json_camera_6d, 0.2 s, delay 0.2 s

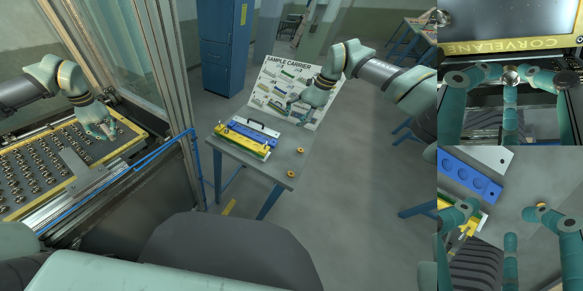R 331 -110 608, -12 61 78, 79 54 -30, 48, tips 0 -47 147, 21 12 146, -21 13 146. L -430 -38 577, 0 68 74, 19 -72 66, 20, tips 0 18 146, 16 -9 146, -16 -9 146. Base. Head 8 47. Camera 532, 0 -68 -74
{"right": {"position": [0.331, -0.110, 0.608], "rotation": [0.604, -0.579, 0.547, 0.788, 0.538, -0.301], "gripper": 0.048, "thumb": [0.000, -0.047, 0.147], "index": [0.021, 0.012, 0.146], "middle": [-0.021, 0.013, 0.146]}, "left": {"position": [-0.430, -0.038, 0.577], "rotation": [-0.982, -0.141, 0.127, 0.190, -0.724, 0.664], "gripper": 0.020, "thumb": [0.000, 0.018, 0.146], "index": [0.016, -0.009, 0.146], "middle": [-0.016, -0.009, 0.146]}, "base": [0.000, 0.000, 0.000], "head": [0.140, 0.821]}

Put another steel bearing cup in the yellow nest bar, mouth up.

{"right": {"position": [0.331, -0.110, 0.608], "rotation": [0.604, -0.580, 0.547, 0.788, 0.537, -0.300], "gripper": 0.048, "thumb": [0.000, -0.047, 0.147], "index": [0.021, 0.012, 0.146], "middle": [-0.021, 0.013, 0.146]}, "left": {"position": [-0.306, -0.015, 0.509], "rotation": [-0.937, -0.256, 0.238, 0.349, -0.685, 0.639], "gripper": 0.006, "thumb": [0.000, 0.014, 0.144], "index": [0.010, -0.006, 0.143], "middle": [-0.011, -0.006, 0.144]}, "base": [0.000, 0.000, 0.000], "head": [0.138, 0.821]}
